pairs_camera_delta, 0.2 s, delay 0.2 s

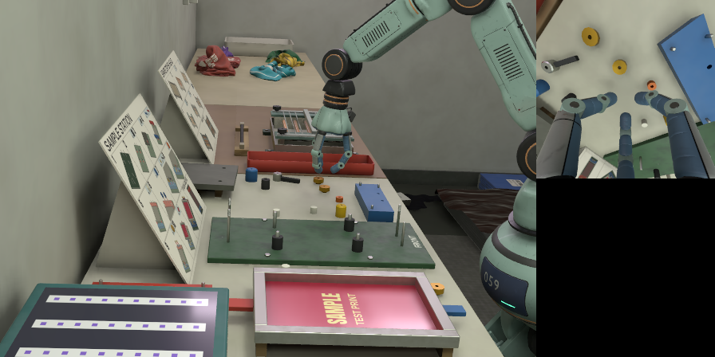R 138 -31 1716, -14 94 31, 41 34 -85, 30, tips 0 -23 146, 20 12 146, -20 11 146. Base. Camera 561, 5 -95 -30

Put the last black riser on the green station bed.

position x=-88 y=-7 z=+21 rotation rx=-0.1 ry=-4.3 rz=-5.0 grip=+1 thumb thumb_x=+0 thumb_y=+0 thumb_z=+0 index index_x=+0 index_y=+0 index_z=+0 middle middle_x=+0 middle_y=+0 middle_z=+0
